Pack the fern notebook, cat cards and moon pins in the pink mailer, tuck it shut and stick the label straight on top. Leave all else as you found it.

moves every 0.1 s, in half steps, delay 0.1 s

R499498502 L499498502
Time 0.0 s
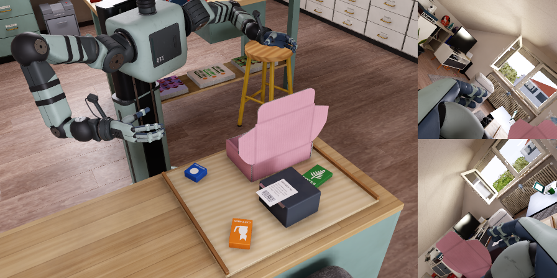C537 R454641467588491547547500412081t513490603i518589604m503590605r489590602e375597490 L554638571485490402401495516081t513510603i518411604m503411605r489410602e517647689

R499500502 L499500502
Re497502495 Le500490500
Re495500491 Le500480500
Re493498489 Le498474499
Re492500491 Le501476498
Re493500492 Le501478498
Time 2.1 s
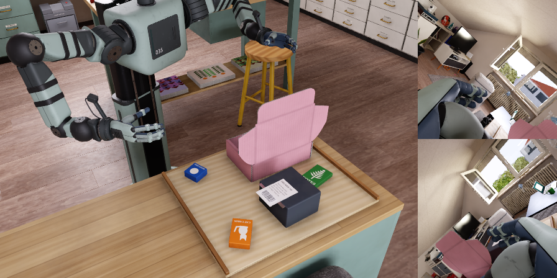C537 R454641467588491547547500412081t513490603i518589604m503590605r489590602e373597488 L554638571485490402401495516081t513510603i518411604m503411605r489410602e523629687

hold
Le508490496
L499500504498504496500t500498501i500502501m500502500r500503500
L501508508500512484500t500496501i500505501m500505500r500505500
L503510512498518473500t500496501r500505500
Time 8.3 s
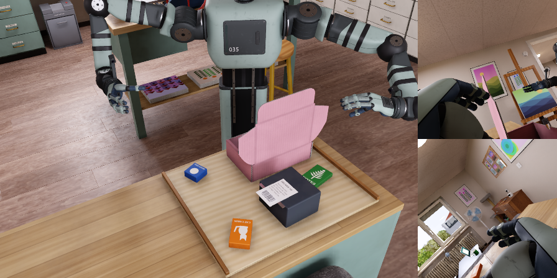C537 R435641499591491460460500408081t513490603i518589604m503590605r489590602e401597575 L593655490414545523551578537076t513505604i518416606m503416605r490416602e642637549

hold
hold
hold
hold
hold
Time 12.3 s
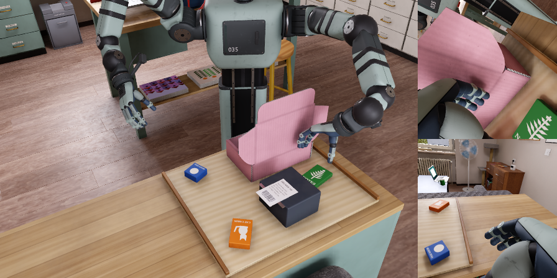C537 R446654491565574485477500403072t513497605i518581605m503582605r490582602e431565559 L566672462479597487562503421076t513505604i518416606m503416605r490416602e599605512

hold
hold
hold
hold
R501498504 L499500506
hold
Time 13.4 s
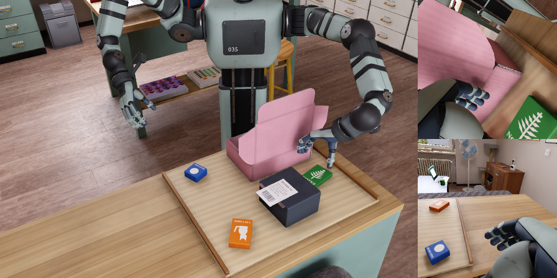C537 R446654491565574485477500403072t513497605i518581605m503582605r490582602e432565559 L567678461480597487562502421076t513505604i518416606m503416605r490416602e598609510

L501546496500498500500
L498534500
L499518502
L500506502498500500500
hold
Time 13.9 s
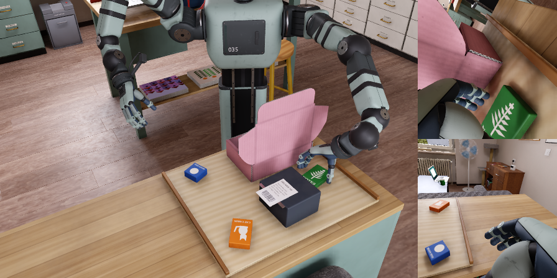C537 R446654491565574485477500403072t513497605i518581605m503582605r490582602e432565559 L567689459480597487563502422076t513505604i518416606m503416605r490416602e597619509

L501498504
hold
L501502504
L501506504
L501508504
L501508504
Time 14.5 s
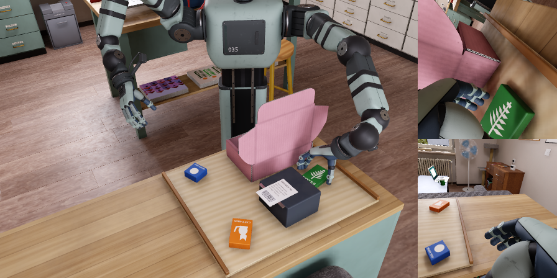C537 R446654491565574485477500403072t513497605i518581605m503582605r490582602e432565559 L567690459480597486563502422076t513505604i518416606m503416605r490416602e597619509

L501508504
L499508504
L499506502
L501498504
hold
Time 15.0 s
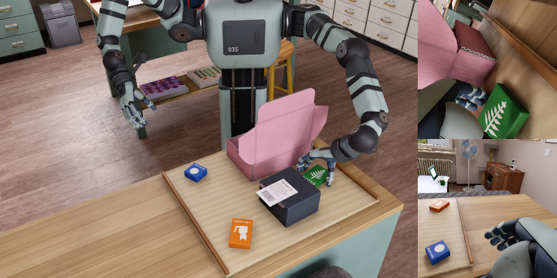C537 R446654491565574485477500403072t513497605i518581605m503582605r490582602e432565559 L567692459480597486563502422076t513505604i518416606m503416605r490416602e597621509

hold
hold
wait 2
Lt500497500i500502500m500502500r500502500
Lt500495500i500504500m500505500r500505500
Lt500495500i500504500
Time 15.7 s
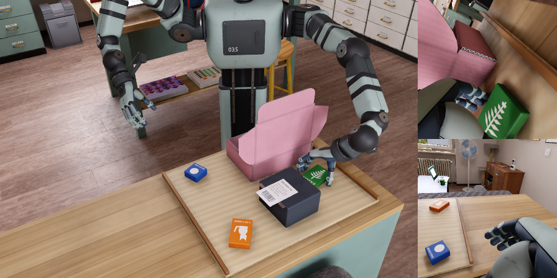C537 R446654491565574485477500403072t513497605i518581605m503582605r490582602e432565559 L567692459480597486563502422074t513504605i518417606m503417605r490417602e597621509

Lt500495500i500504500m500505500r500505500
Lt500495500i500504500m500505500r500505500
Lt500495500i500505500m500505500r500505500
Lt500495500i500505500m500505500r500505500
Lt500494500i500505500m500505500r500505500
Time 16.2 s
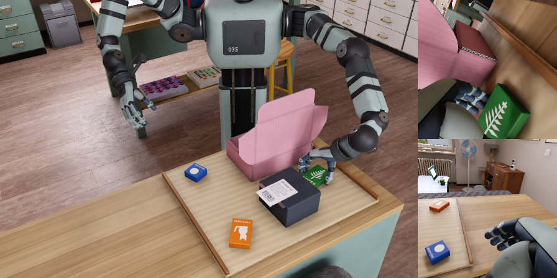C537 R446654491565574485477500403072t513497605i518581605m503582605r490582602e432565559 L567692459480597486563502422062t512498604i517422605m504425605r490425602e597620509

Li500505500m500505500r500505500
Lt500494500i500506500m500505500r500505500
Lt500499500i500506500m499500500r500505500
Li500506500m500499500r500502500
L500500502i500506500r500499500
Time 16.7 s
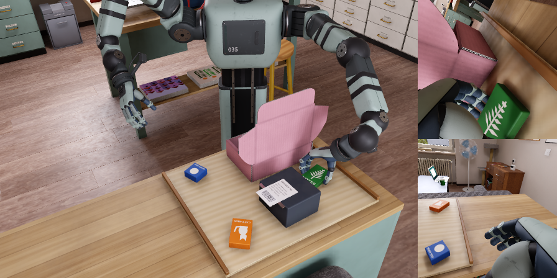C537 R446654491565574485477500403072t513497605i518581605m503582605r490582602e432565559 L567692459480597486563502422055t512496604i517427605m503429605r490431602e597620509

Lt500499500i500506500r500499500
hold
Lt500498500i500501500
Lt500491500i500504500m500502499r500501500
Lt501485500i500508500m500504500r500502500
Lt501482499i500510500m500505500
Lt501484499r500503500
Lt501484498i500511499m500506499
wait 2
L501480504
L503460503500498500500
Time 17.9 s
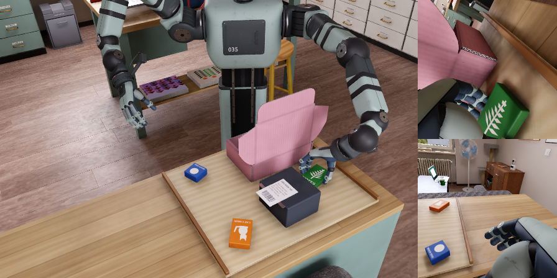C537 R446654491565574485477500403072t513497605i518581605m503582605r490582602e432565559 L567692459480597486563502422051t513493604i517429605m503429605r489430602e597621509

L518450506500494500500
L536454514500488500500
L560460520498480500500
L582468525500472500500
L593472527500468500500t499483498r500503500
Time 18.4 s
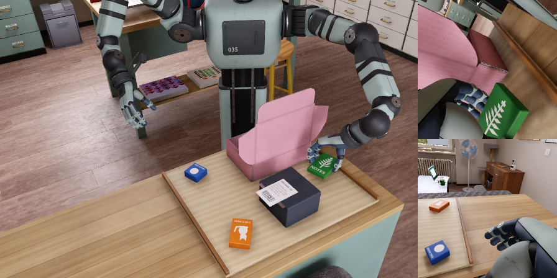C537 R446654491565574485477500403072t513497605i518581605m503582605r490582602e432565559 L575681461481597484569502428051t513493604i517430605m503429605r489431602e603609512

L595474528500468500500
L595472528500468500500
L593474529500468500500
L593478529500466500500
L595486528502466500500
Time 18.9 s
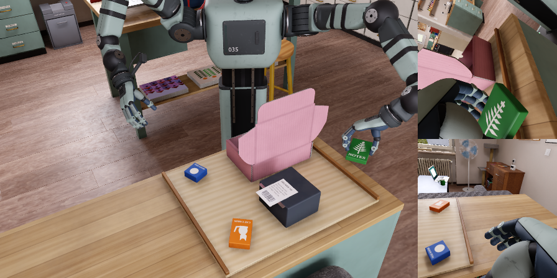C537 R446654491565574485477500403072t513497605i518581605m503582605r490582602e432565559 L600674467487597479588502452051t512493604i517430605m503429605r489432602e617598523

L596494530502466500500
L594500531500466498500
L594508531500468498500
L594516531500466500500
L594520531500466500500
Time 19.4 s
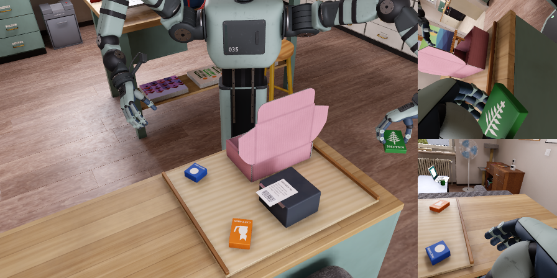C537 R446654491565574485477500403072t513497605i518581605m503582605r490582602e432565559 L626673474494597477598502482051t512493604i517430605m503429605r489432602e629597534

L588518530500468498500
L554510520500480498500
L516502508
hold
hold
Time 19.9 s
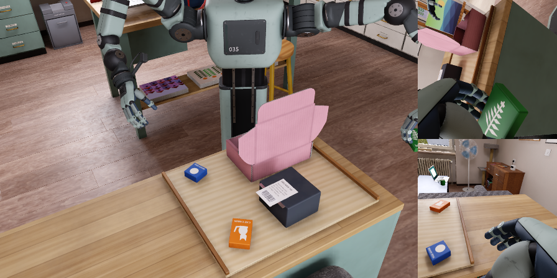C537 R446653491565574485477500403072t513497605i518581605m503582605r490582602e432565559 L644678480499597476600502504051t512493604i517430605m503429605r489432602e637602541

Lt501483498
hold
L499496502
hold
hold
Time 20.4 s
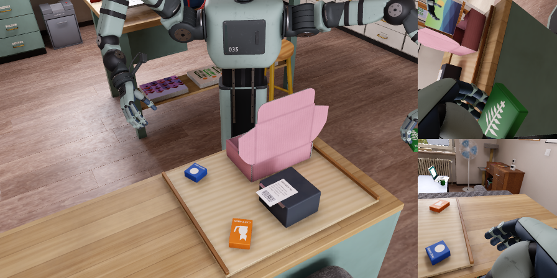C537 R446654491565574485477500403072t513497605i518581605m503582605r490582602e432565559 L644677480499597476600502504051t512493604i517430605m503429605r489432602e636602541

hold
B500498501
B500492505
L497496503 B501484510
B501475515
B502467520
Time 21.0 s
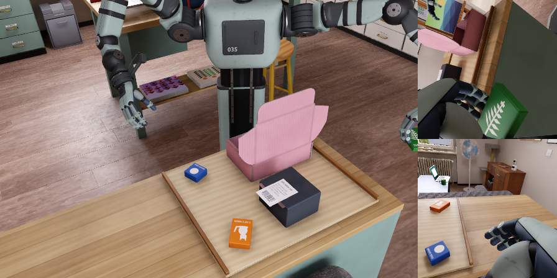C537 R445653490565575486479500402072t513497605i518581605m503582605r490582602e429565557 L643678481499597476600502505051t512493604i517430605m503429605r489432602e634602543

B502459525
B503452529
B503446533
B504441536
B504436539
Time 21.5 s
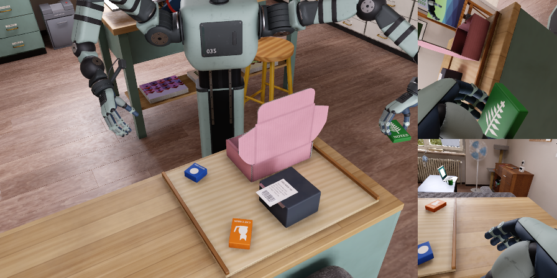C537 R433654482566574492488500401072t513497605i518581605m503582605r490582602e410565548 L630677493502597476599502515051t512493604i517430605m503429605r489432602e616602553

B504433541
B505431543
B505430543
B505429543
B505430543
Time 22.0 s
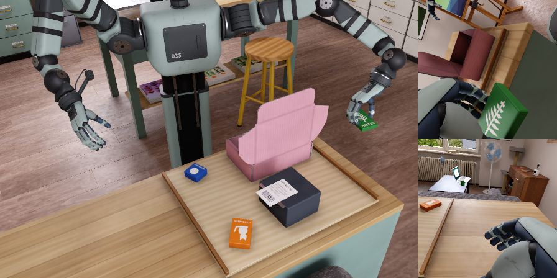C537 R416654468567574502503500400072t513497605i518581605m503582605r490582602e384565529 L609677508506597476595501530051t512493604i517430605m503429605r489432602e586602566

B505432542
B504435540
B504439537
B504444534
B503450531
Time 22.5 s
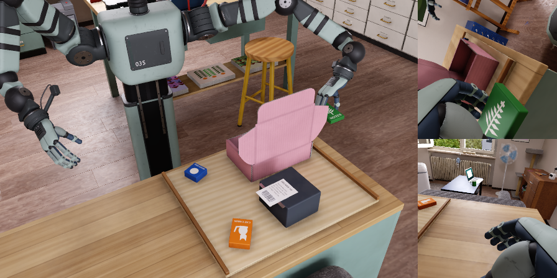C537 R401654450566574513519500402072t513497605i518581605m503582605r490582602e361565506 L586677520509597478590501544051t512493604i517430605m503429605r489432602e555602574

B502456527
B502463522
B502471518
B501480513
B500489507
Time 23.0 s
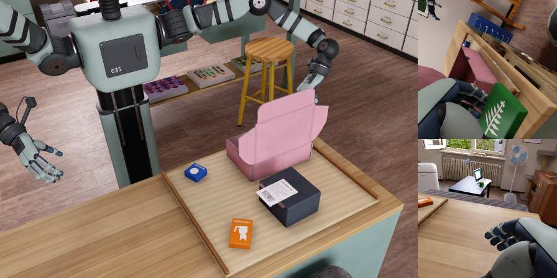C537 R393654439564574519528500404072t513497605i518581605m503582605r490582602e348565491 L571677526512597479585501552051t512493604i517430605m503429605r489432602e535602576

hold
hold
hold
hold
hold
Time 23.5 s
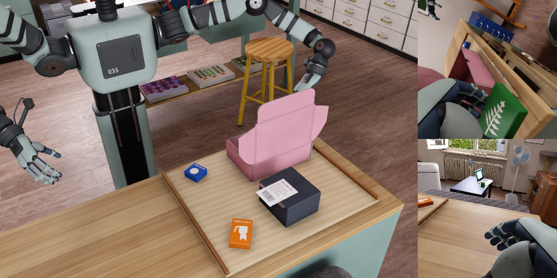C537 R394653438564574519529500404072t513497605i518581605m503582605r490582602e347565489 L570677527511597479585502553051t512493604i517430605m503429605r489432602e533602577

E501500
E514498
E542495
E572491
Lt501483499r501503499 E591489
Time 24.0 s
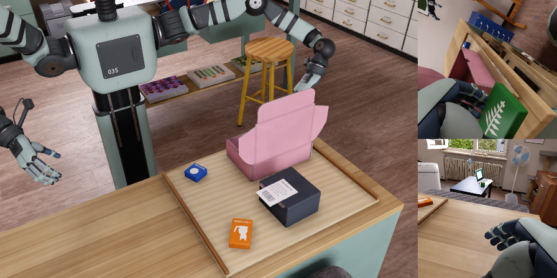C537 R393654438564574519529500404072t513497605i518581605m503582605r490582602e347565489 L570677527512597479585501553051t512493604i517430605m503429605r489432602e533602577

E589489
E565492
hold
hold
hold
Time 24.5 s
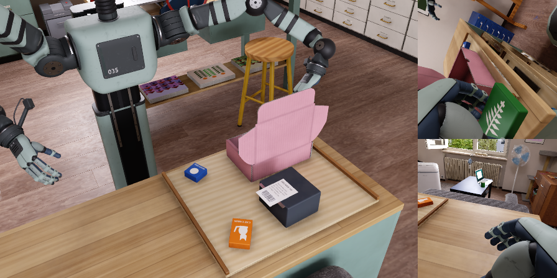C537 R393654438564574519529500404072t513497605i518581605m503582605r490582602e347565489 L570677527512597479585501553051t513493604i518430605m503429605r490434602e533602577

hold
hold
hold
L498494490500486500500
L499490480500470500500
L499488475499464499500
